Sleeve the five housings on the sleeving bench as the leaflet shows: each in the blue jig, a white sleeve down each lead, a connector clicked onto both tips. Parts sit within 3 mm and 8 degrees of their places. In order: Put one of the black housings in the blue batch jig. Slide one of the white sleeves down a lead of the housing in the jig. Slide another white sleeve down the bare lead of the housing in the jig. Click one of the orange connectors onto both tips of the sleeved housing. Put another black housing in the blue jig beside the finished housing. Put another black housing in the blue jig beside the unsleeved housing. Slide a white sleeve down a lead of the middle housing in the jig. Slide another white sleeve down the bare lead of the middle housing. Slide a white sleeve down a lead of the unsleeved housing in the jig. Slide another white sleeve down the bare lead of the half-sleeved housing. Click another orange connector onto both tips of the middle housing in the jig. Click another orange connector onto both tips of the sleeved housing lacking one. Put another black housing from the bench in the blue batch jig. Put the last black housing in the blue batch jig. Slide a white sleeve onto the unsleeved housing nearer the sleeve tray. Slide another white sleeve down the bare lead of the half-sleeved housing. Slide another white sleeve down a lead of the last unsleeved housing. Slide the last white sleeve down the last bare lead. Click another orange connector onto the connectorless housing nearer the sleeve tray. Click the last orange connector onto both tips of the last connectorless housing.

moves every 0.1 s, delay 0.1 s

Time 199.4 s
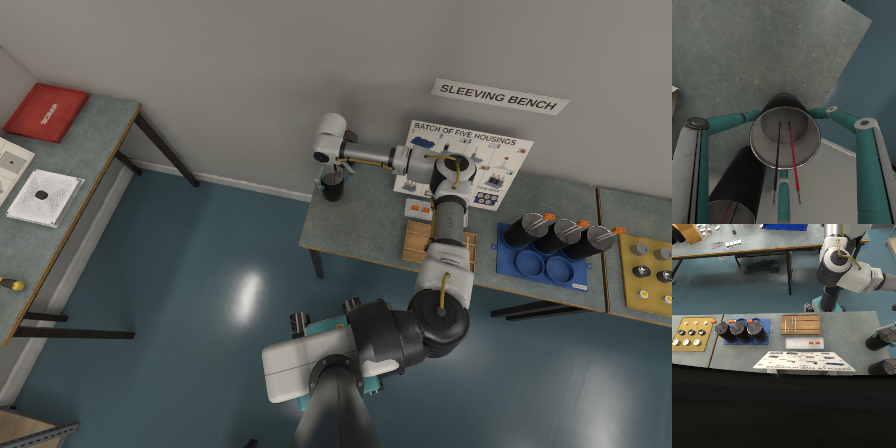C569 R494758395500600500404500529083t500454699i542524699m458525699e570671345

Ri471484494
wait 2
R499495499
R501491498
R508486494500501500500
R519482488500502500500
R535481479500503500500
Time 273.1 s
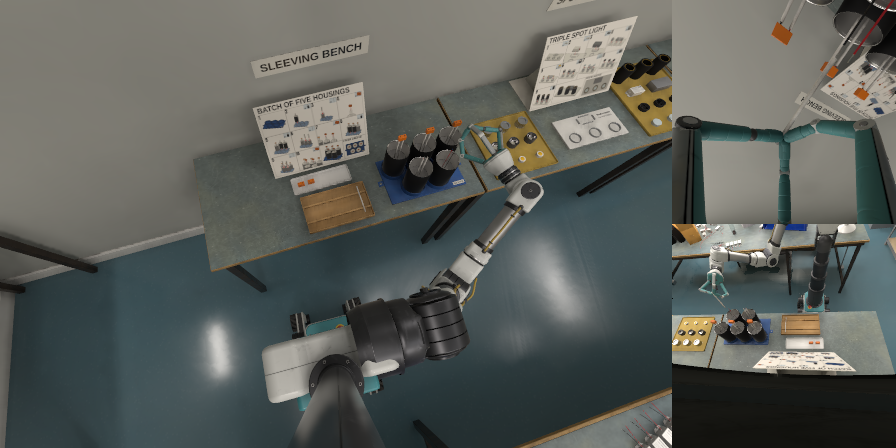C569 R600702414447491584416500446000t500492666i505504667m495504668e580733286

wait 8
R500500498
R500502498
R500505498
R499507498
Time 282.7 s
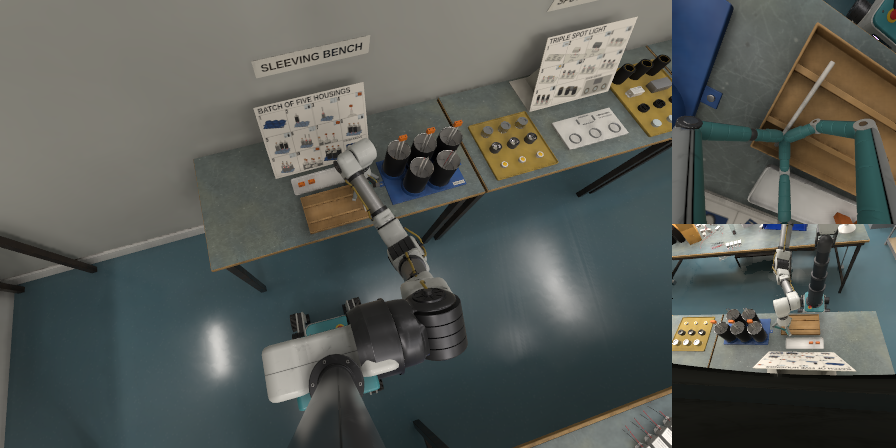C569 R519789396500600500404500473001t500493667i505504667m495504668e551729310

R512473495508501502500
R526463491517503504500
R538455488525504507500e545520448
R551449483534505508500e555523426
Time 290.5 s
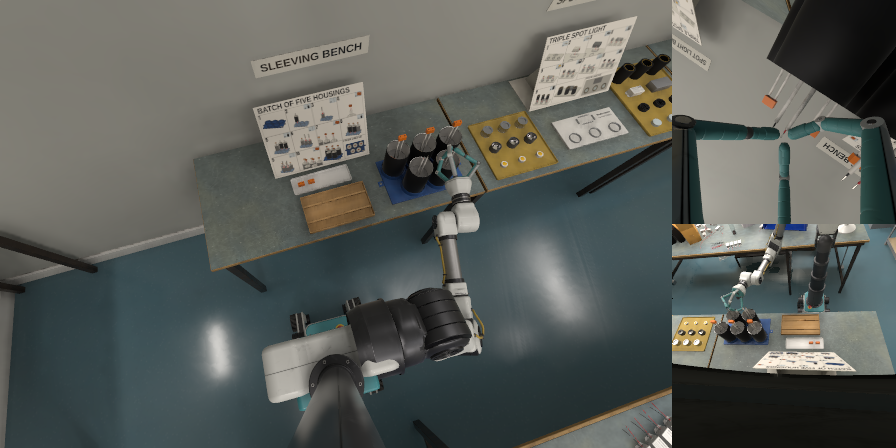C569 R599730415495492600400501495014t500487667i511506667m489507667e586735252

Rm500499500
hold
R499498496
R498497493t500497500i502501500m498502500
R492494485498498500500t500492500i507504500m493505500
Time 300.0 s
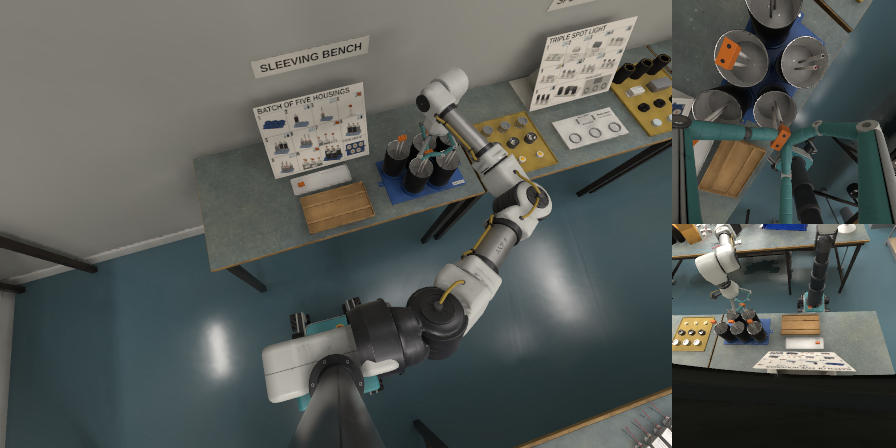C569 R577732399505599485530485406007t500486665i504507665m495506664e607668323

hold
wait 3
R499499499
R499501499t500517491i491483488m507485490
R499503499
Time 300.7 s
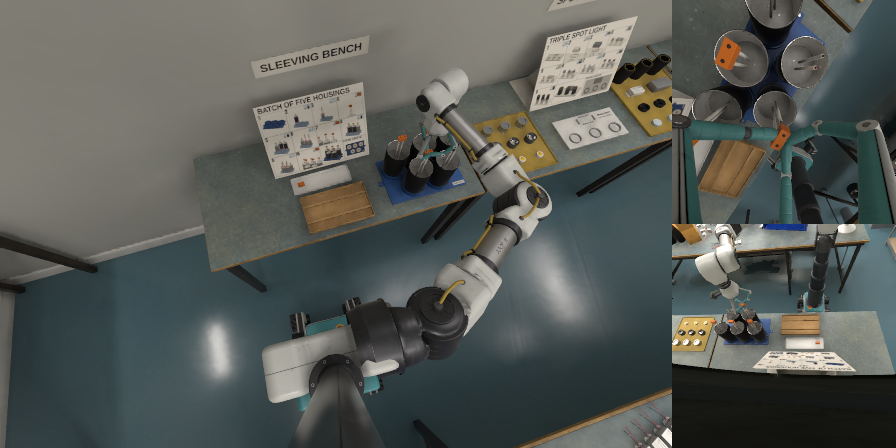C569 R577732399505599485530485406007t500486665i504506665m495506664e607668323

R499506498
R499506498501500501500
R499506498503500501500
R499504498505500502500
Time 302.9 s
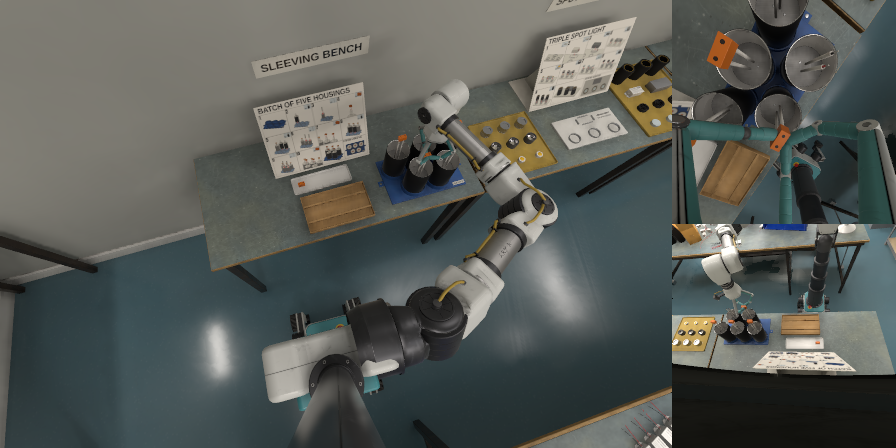C569 R578738401503600493530493405007t500485664i504506663m494506663e611670321

hold
R500509497
hold
hold
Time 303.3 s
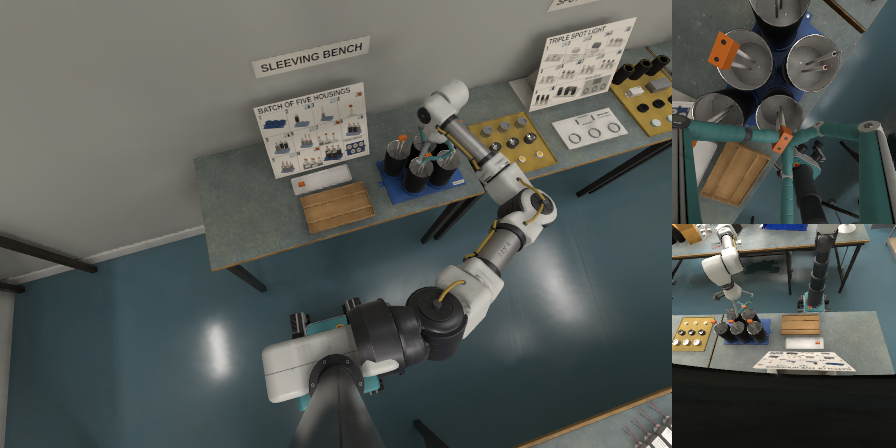C569 R578738401503600493530493405008t500488661i504508663m495508663e611670321

R500504497t500515494
R500501497t500511495i490490493m510490493
R500500497t500504499i496496498m504496498
Rt500499500i500501500m501500500
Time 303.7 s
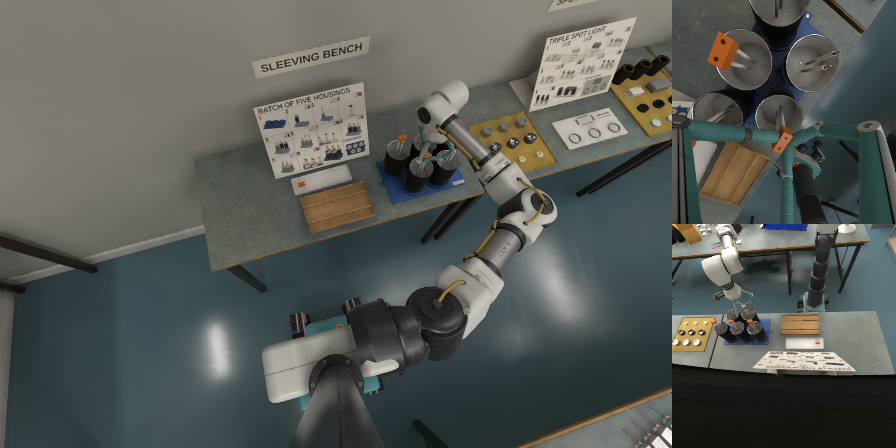C569 R578738401503600493530492405008t500488662i504508664m495508663e611670321

Rt500499500i501501500m499501500
Rt500499500i502501500m498501500
Rt500498500m498501500
R499499498t500497500i503501500m497501500
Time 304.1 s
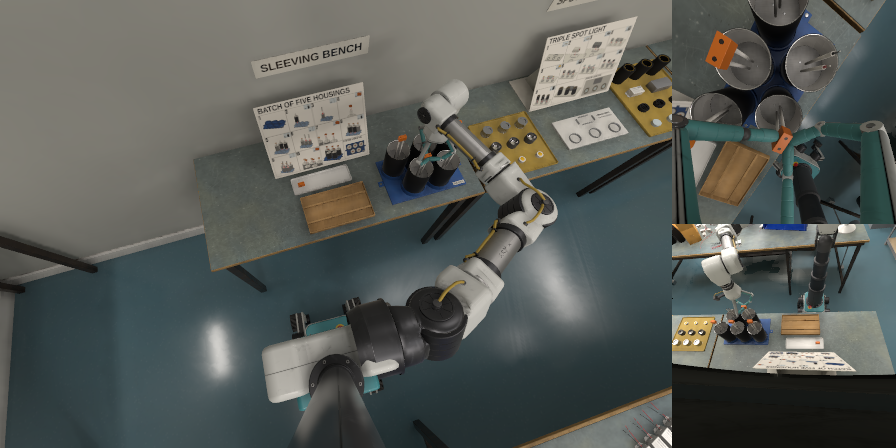C569 R577738400503600492530492405012t500486662i506510664m494510664e610670320

hold
Rt500498500i501500500m499500500
Rt500499500
Rt500500501i501500500m499500500
Rt500499503i506501502m495501502
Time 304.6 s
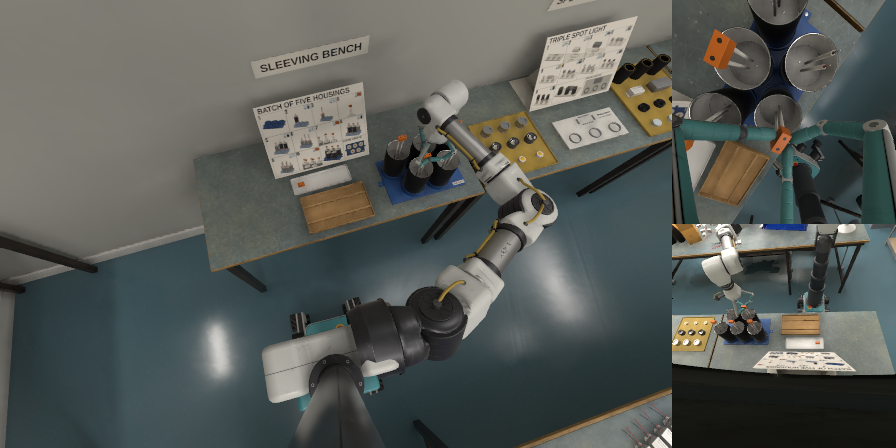C569 R577739399503600492530491405017t500482662i508510664m491510664e610670319

Rt500499504i508501502m493500503
Ri507500503m494500503
Rt500499502
R499495499m498500501
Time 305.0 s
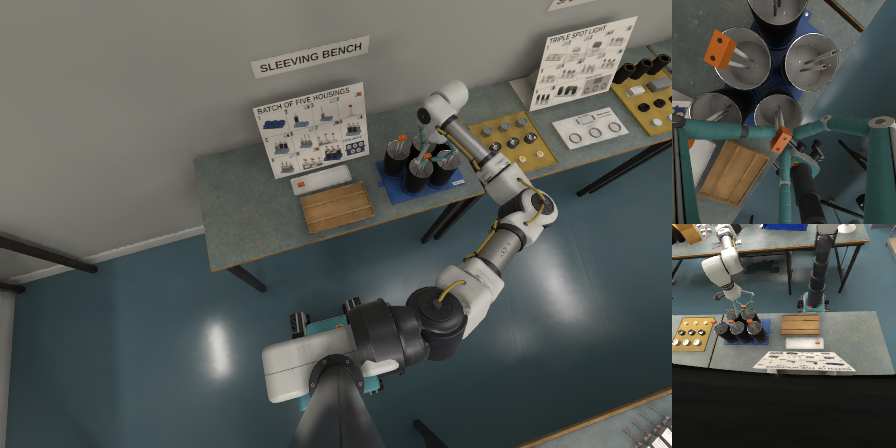C569 R577738399503600492530491405025t500481666i516511667m484510667e610670319

R499490499t500499501i501500500
R499481500t500497501i503501500m497501500
R499472500
R499467500
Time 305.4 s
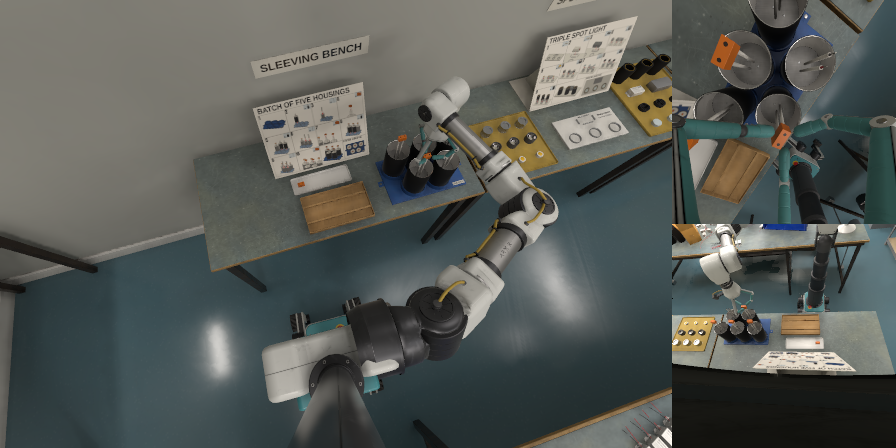C569 R577735400503600492530492405030t500479667i518511668m482511667e610669320

R498468499
R499476498
hold
R499493499
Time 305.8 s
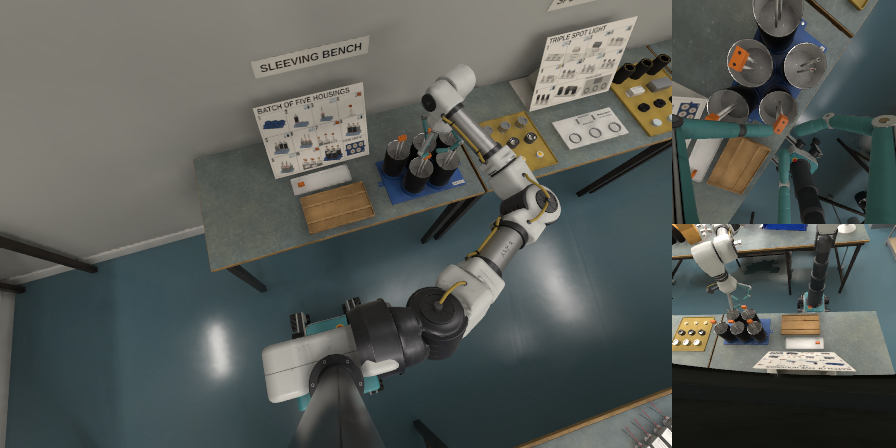C569 R577726400503600492530492405032t500478668i520511668m481511667e610666321

hold
hold
hold
R499499498 B500499501
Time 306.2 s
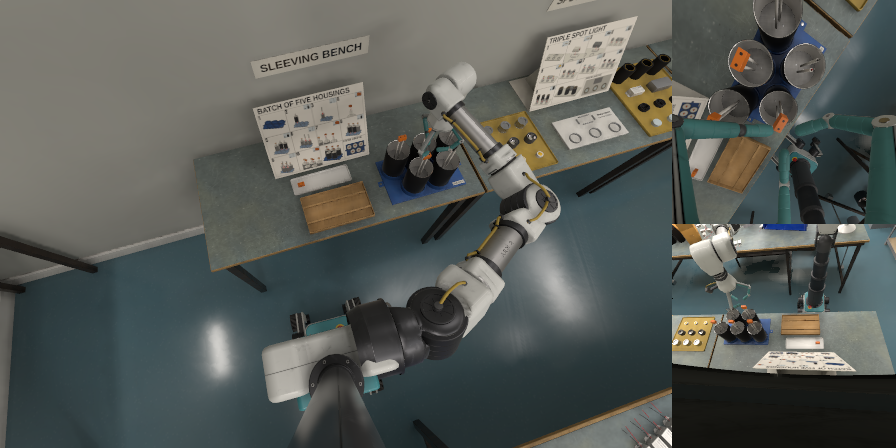C569 R577725400503600492530492405032t500478668i520511668m481511667e610666321

B499493510
B498482527
B498470545
B498461557
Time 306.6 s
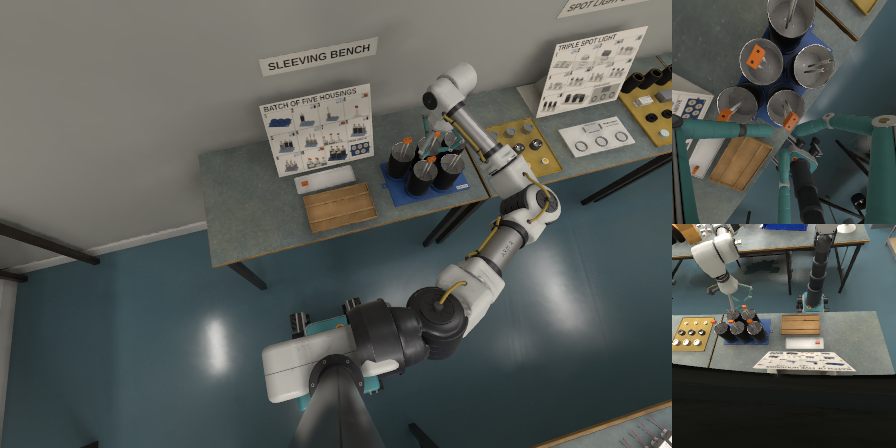C569 R579724401503600492531492405032t500478668i520511668m481511667e613666320

B498458562
B498461558
B498469547
B498482529
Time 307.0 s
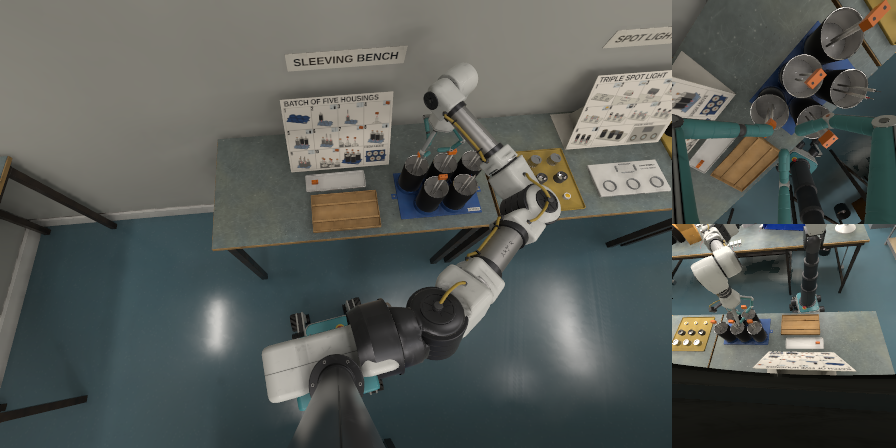C569 R578726400502600492530491405032t500478668i520511668m481511667e609666318

hold
hold
hold
hold
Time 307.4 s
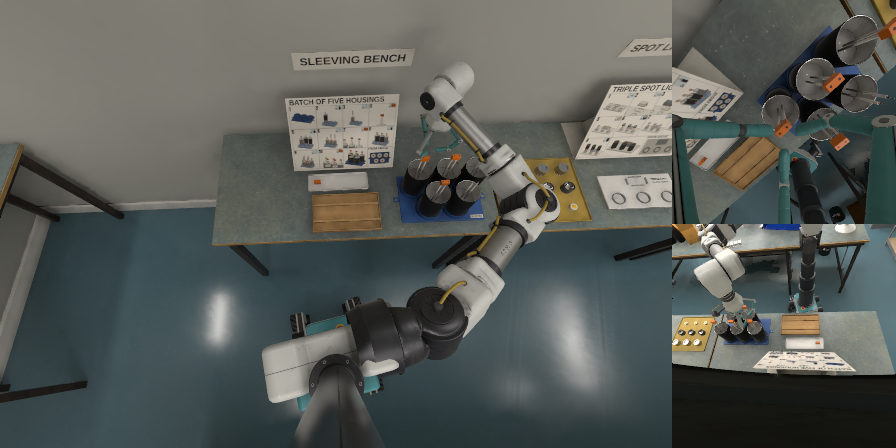C569 R574725399503600492530492405032t500478668i520511668m481511667e607666321

hold
hold
R496503497 B500500500
R485507494501501500500
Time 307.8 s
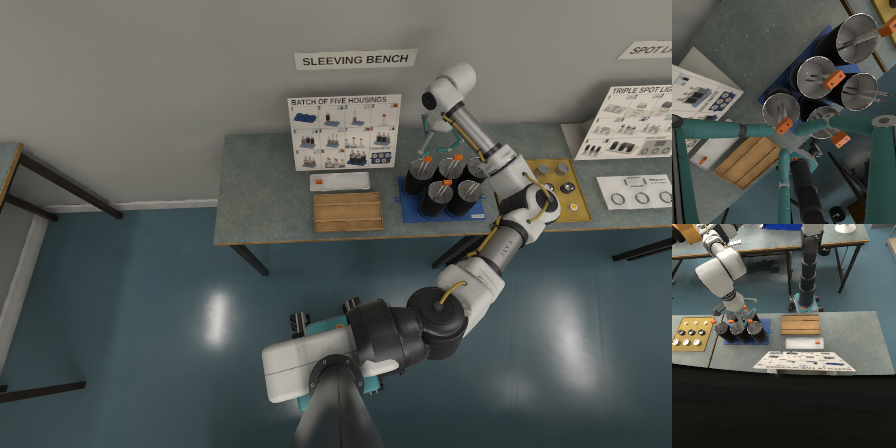C569 R577725400503600492530491405032t500478668i520511668m481511667e610666321

R469514489501502500500
R455521485501504500500
R443529480501505500500
R434535477502506501500
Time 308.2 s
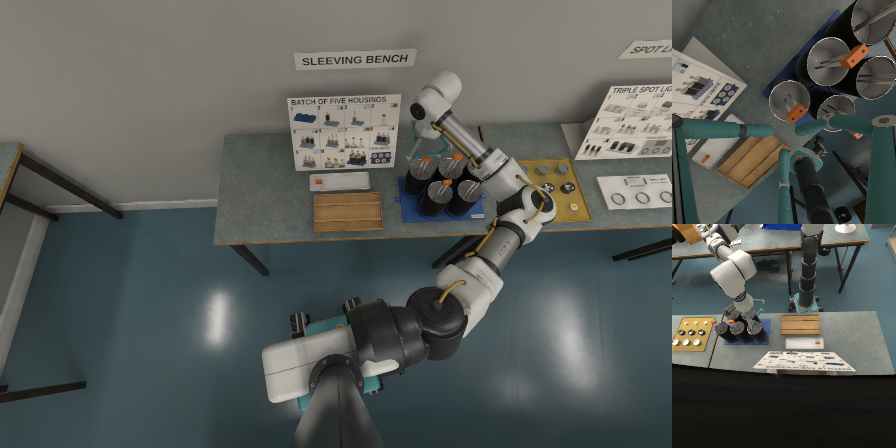C569 R566730397503600493528492404032t500478668i520511668m481511667e609668321

R429538476502506501500
R427539475502506501500
R427539479501506501500
R427539485502506501500
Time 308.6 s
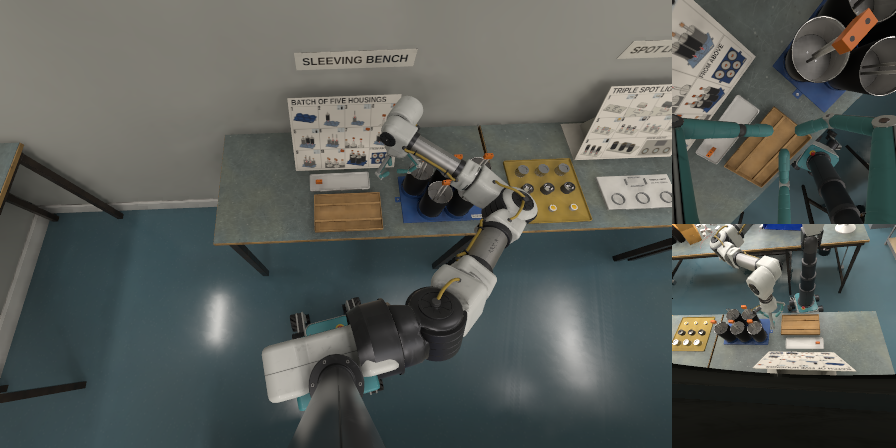C569 R543744389502600495521494402032t500478668i520511668m481511667e603676324

R427539496502506501500e458527520
R427539506502506501500
R428537516502506501500
R428537522502506500500
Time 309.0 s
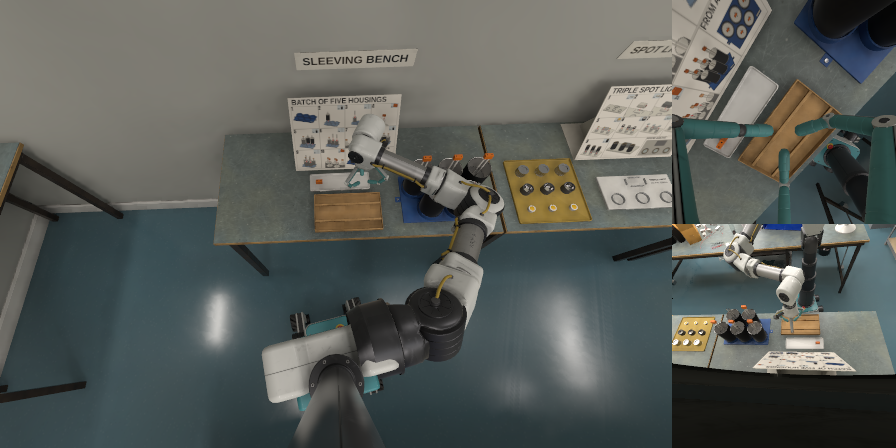C569 R519757389501600496514496401032t500478668i520511668m481511667e590686331

R428537525503506500500
R429538525503506500500
R434538523503506501500
R441538521503505501500
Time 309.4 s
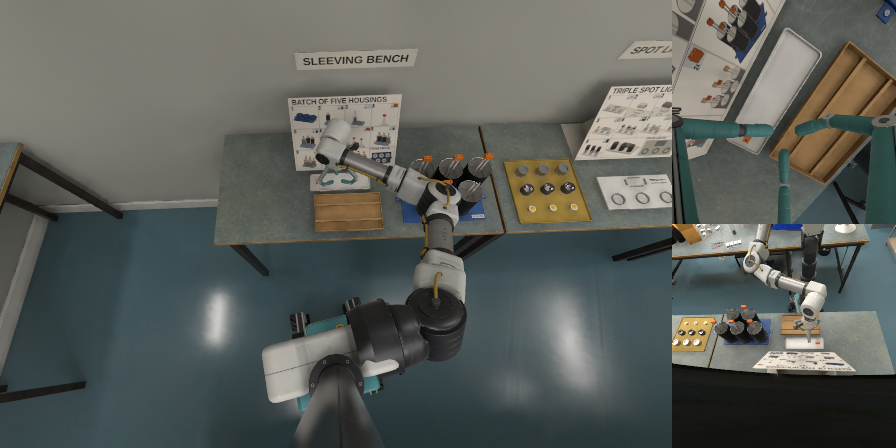C569 R495770397501600497507497400032t500478668i520511668m481511667e567693338

R455535516503504500500
R469532511502503500500
R483524506
R493517502
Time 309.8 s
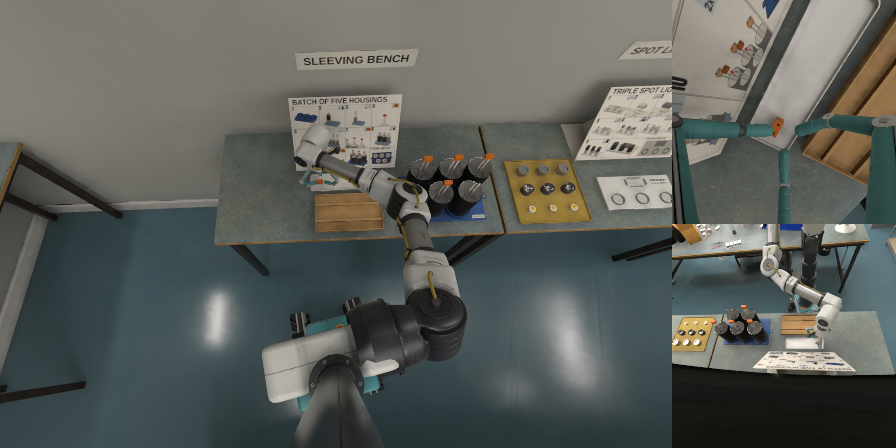C569 R481783403500600499502499400032t500478668i520511668m481511667e547697340

hold
R500503499
R500500499501500500500
hold
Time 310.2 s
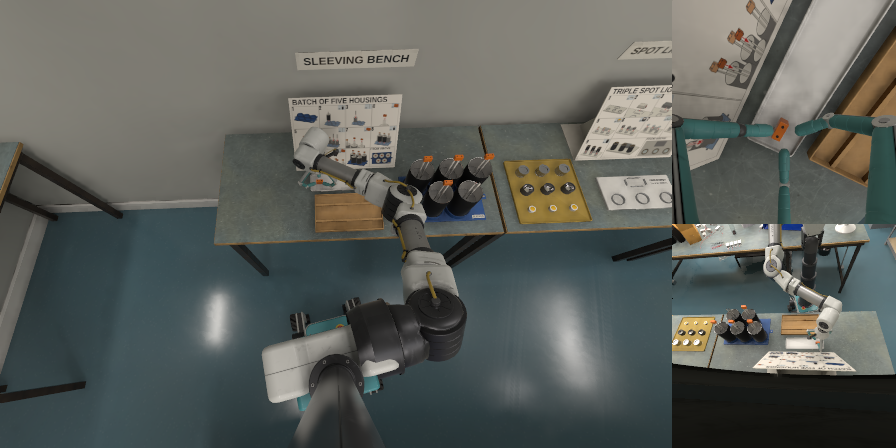C569 R480786404500600499502499400032t500478668i520511668m481511667e544698339

hold
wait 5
R500502499500498500500
R501505499500497500500t500502500i498499500m502499500
R501506498500497500500t500503498i496498498m503498498
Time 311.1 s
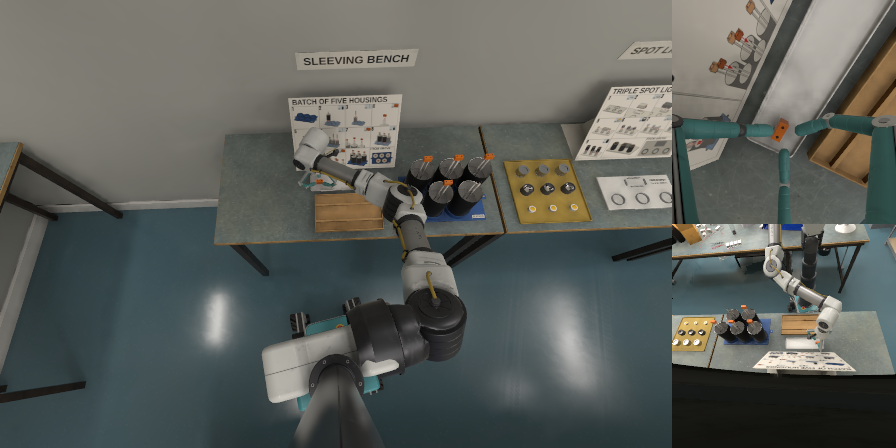C569 R480786404500600500502500400032t500478668i520511668m481511667e544699339

R501505498t500502500i498499500m501499500
R500504499t500502500i498499500m501499500
R500503499t500505498i495497498m505497498
R499503499t500503501i497498501m503498501
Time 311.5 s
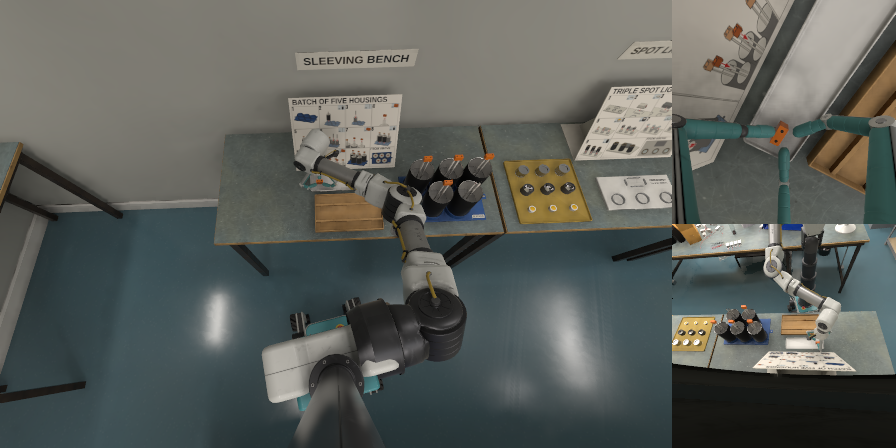C569 R480789404500600500505500400027t500480667i517510667m482510667e543699339

R499503499t500502499i497498499m503499499
R500503499t500505497i494496497m506497497
R500503499t500511493i488493492m511493493
R500503499i489493493m511493494
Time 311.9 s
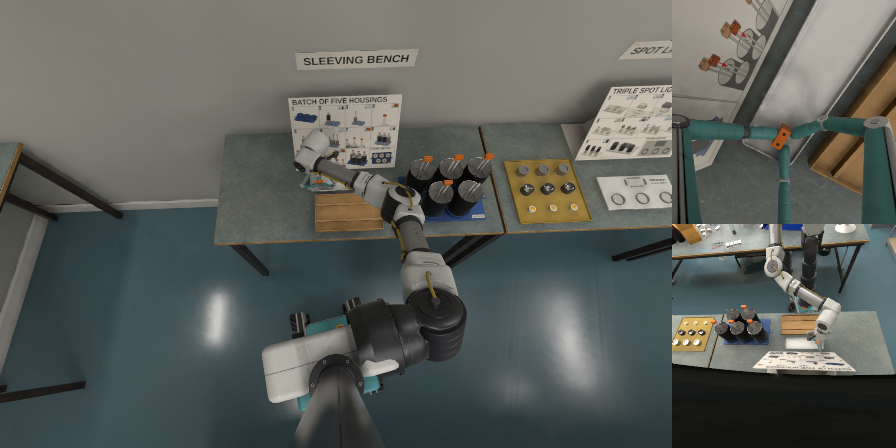C569 R480790404500600500505500400017t500484666i512507666m488508665e543700338

R499502499t500511495i491492495m509493496
R499502498t500511496m506492497
Ri495491497
Rt500511495i493492495m506492496
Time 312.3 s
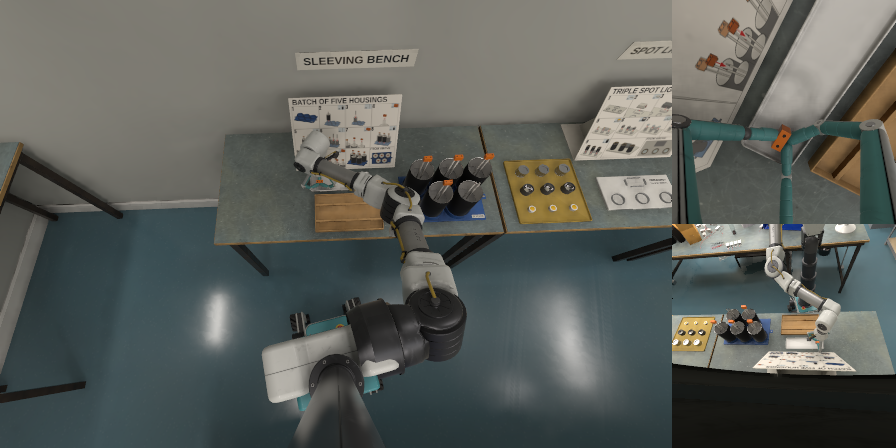C569 R480791404500600500505500400009t500486665i506507664m494507663e542700338

hold
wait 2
R500498499t500516491i488489491m512489491
R501493498t500517490i486488490m513488490
R506484496t500517490
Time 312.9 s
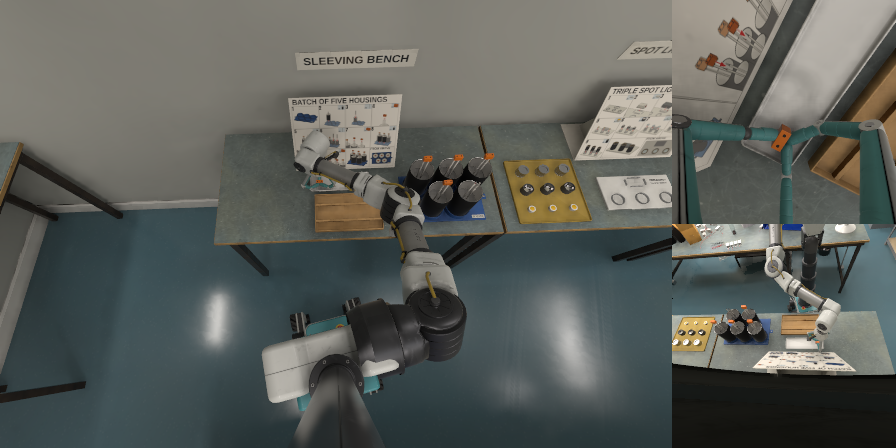C569 R480791404500600500505500400009t500486664i506507664m494507663e542700339

R513474494t500516492i486487489m514488489
R527466489499500500500
R540463484
R554462479498500500500i487486488m515487488
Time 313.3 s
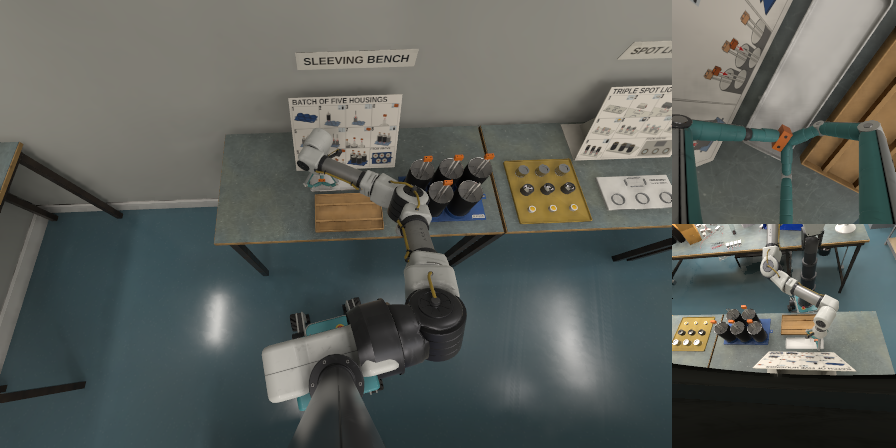C569 R484784402500600500505500400008t500488663i505508664m493508664e550699339

R563461475497500500500
R568461473e571481487
R570461472496500499500
R570462472
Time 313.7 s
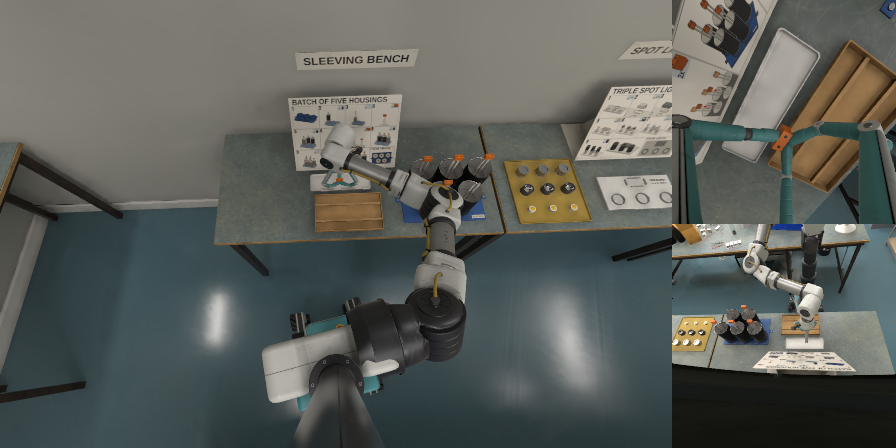C569 R504771395500600498505498400008t500488663i505508664m494508664e573695335

R570461472496500499500
R570462473496500500500t500515493i486486487m515488487
R570461473496500500500
R570462473
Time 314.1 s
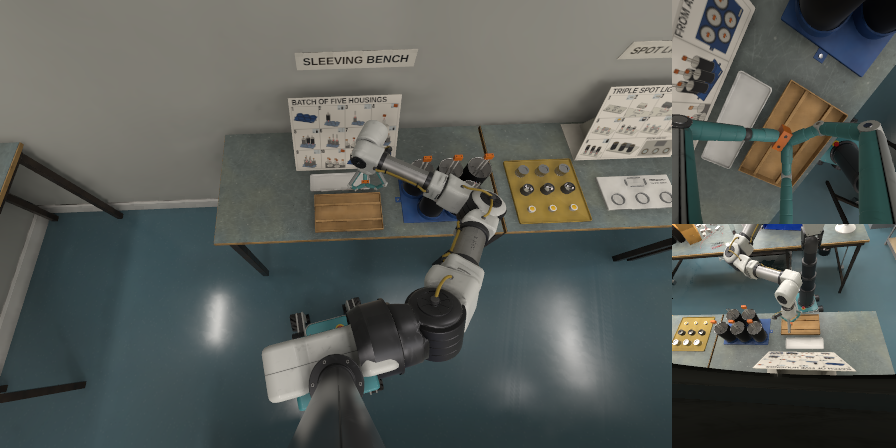C569 R527759386500600495505495400008t500488663i505508664m494508664e595686327

R570461472496500499500
R570461472
R569461473496500499500
R569462473
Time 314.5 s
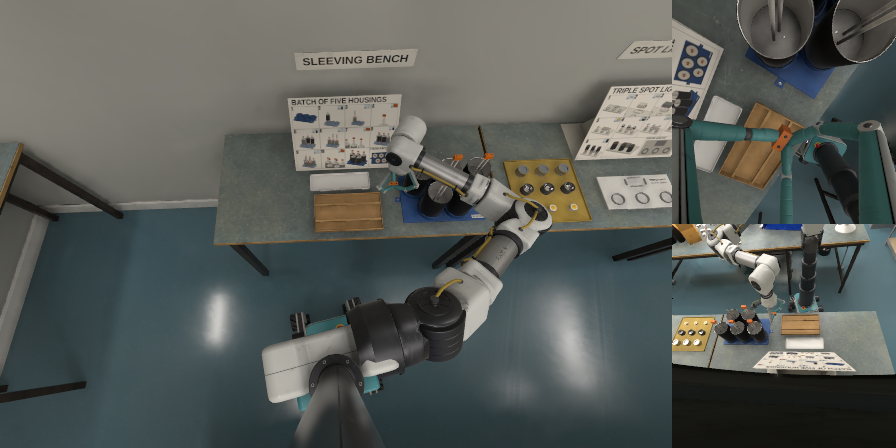C569 R551746377500600492505492400009t500487664i505508664m494508664e613675315

R569462474497500500500t500514494m516488487
R571466479497500500500
R572471486496500500500i487487489
R574479497
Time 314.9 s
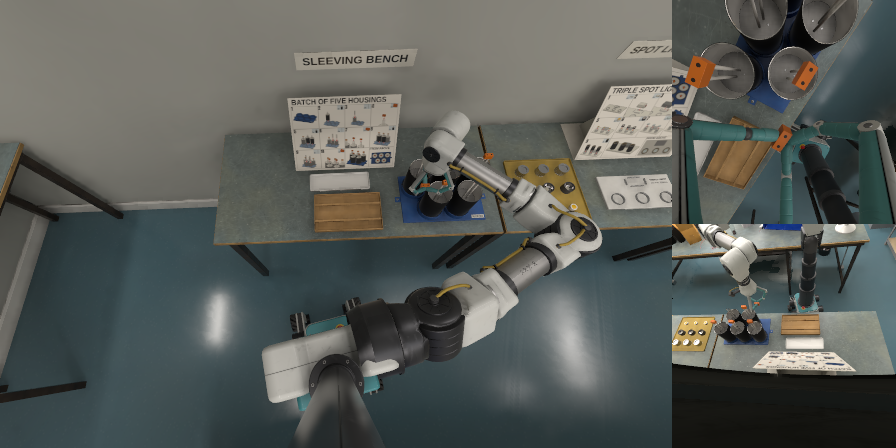C569 R574734368500599489505489401009t500487664i505508664m494508664e626661300

R575487506497500499500
R575494513497500499500
R570499517
R558503515498500499500
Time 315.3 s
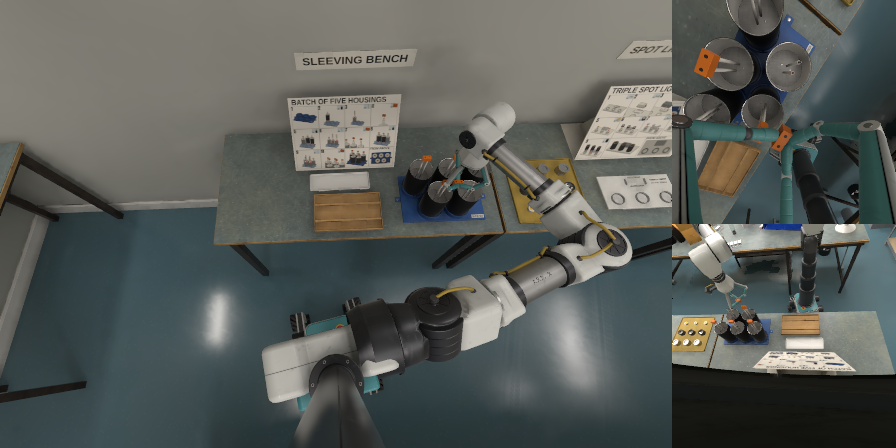C569 R600729369500599486505486401009t500487664i505508664m494508664e630655292

R543506512
R525506506
R512506502
hold
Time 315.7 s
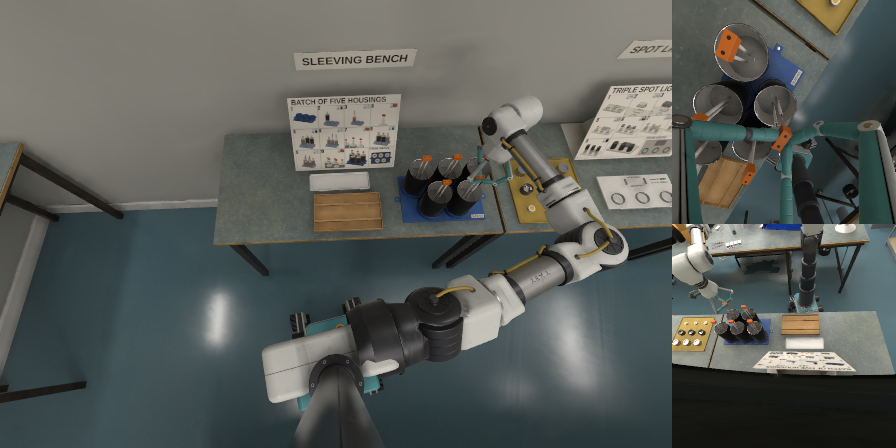C569 R616731373500599484505484401009t500487664i505508664m494508664e629656293

R500501499m516488486
hold
hold
hold
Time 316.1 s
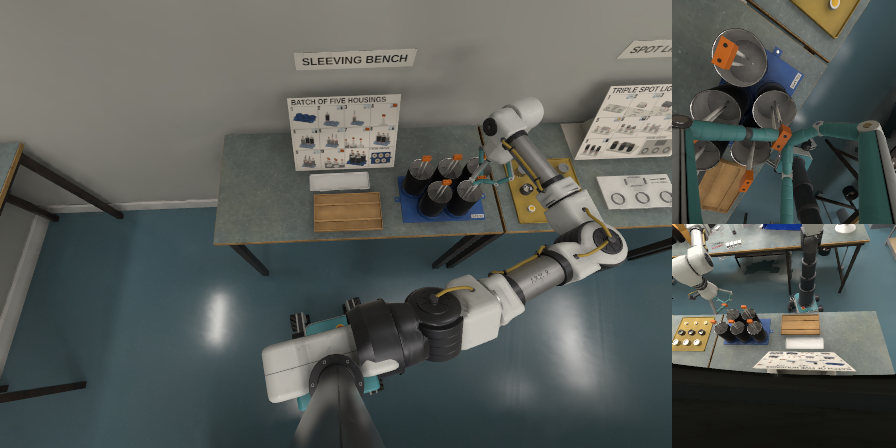C569 R618732374501599484505484401008t500487664i504508664m495508664e629656293

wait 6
R499499499
R499500499
R499501500
R499503500
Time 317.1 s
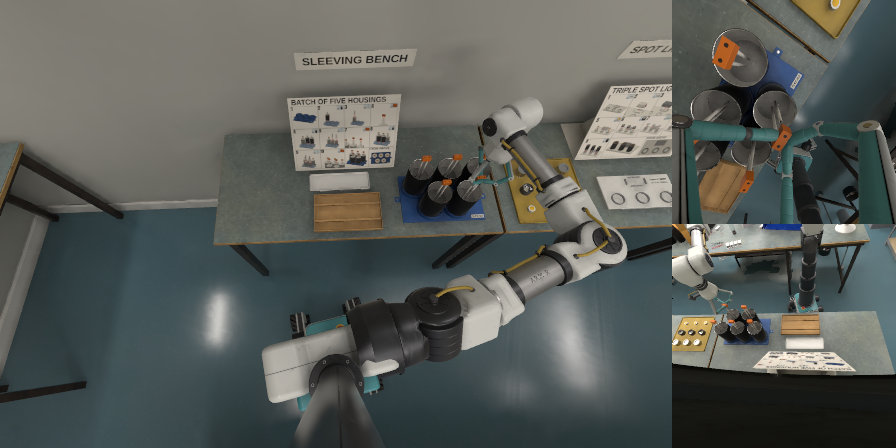C569 R618733374501599484505484401008t500487664i504508664m495508664e629656293

R499505500
R499506499501500500500
R499506498502500501500
R499504498503500501500
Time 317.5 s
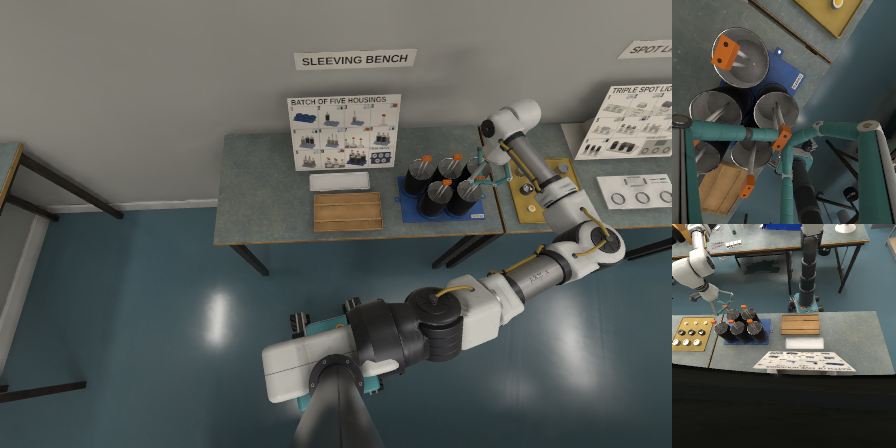C569 R617735374501599484505484401008t500487664i504508664m495508664e629657294

hold
hold
Rm512488489
hold
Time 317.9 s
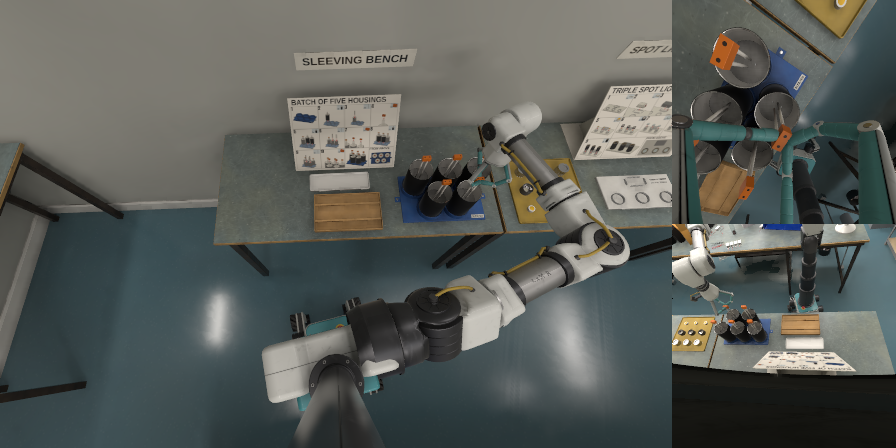C569 R618735375500599487505487401008t500487664i504508664m495508664e629656293

hold
R499503499
R499506499
R499510499
R499513499
R499514498
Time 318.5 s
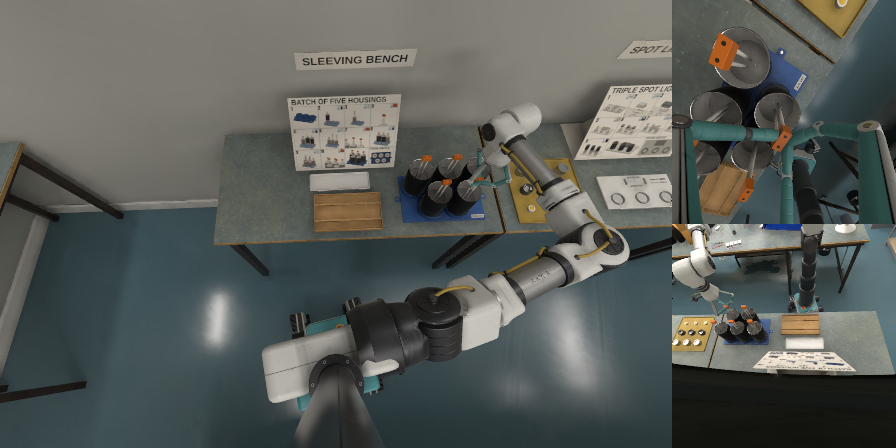C569 R618736375500599487505487401008t500487664i504508664m495508663e630656293

R499515498
hold
Rt500516491m513487490
hold
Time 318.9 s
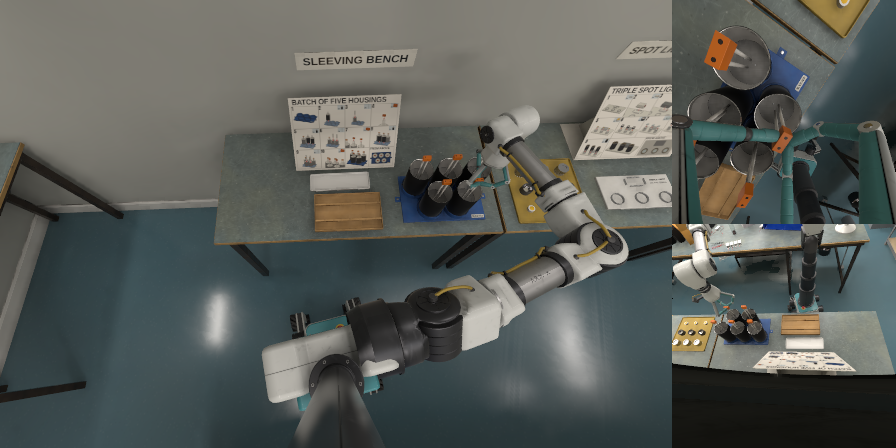C569 R619738376500599488505488401008t500488663i504508663m495508663e630657294

hold
Rt500514493
hold
hold
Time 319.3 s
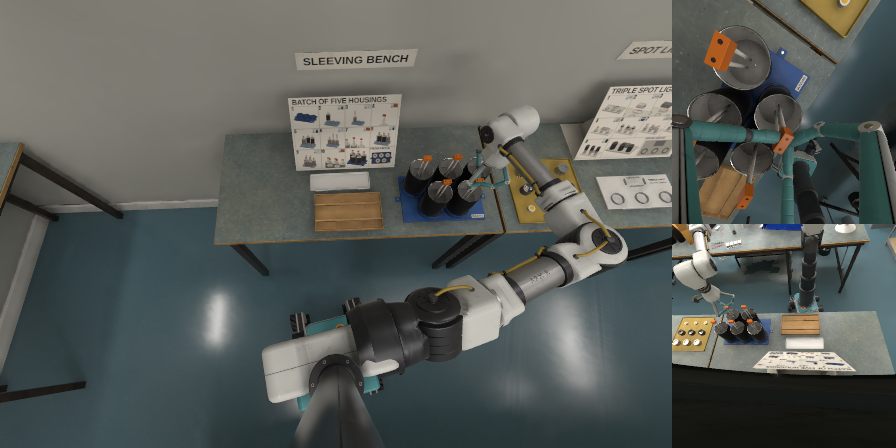C569 R619739376500599488505488401008t500489661i504509663m495509663e630657294

R499504498
R499500498t500510496i490490493m510490493
Rt500504499i496496498m504496498
R499500498t500499500i500499500m501500500
